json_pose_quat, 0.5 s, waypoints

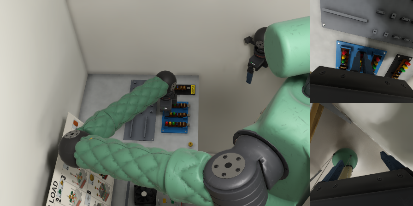R 424 -465 978, 1 1 -100, 1 -100 -1, 110. L 624 -97 892, 0 0 -100, 63 -78 0, 9. Base. Camera -105 630 2359, 44 -40 -80, -73 -68 -6
{"right": {"position": [0.424, -0.465, 0.978], "rotation": [0.004, -1.000, -0.005, -0.005], "gripper": 0.110}, "left": {"position": [0.624, -0.097, 0.892], "rotation": [0.002, -0.943, -0.332, -0.003], "gripper": 0.009}, "base": [0.000, 0.000, 0.000]}

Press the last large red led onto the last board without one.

{"right": {"rotation": [0.006, -1.000, -0.005, -0.005]}, "left": {"position": [0.624, -0.098, 0.895], "rotation": [-0.002, -0.943, -0.332, -0.002], "gripper": 0.006}}
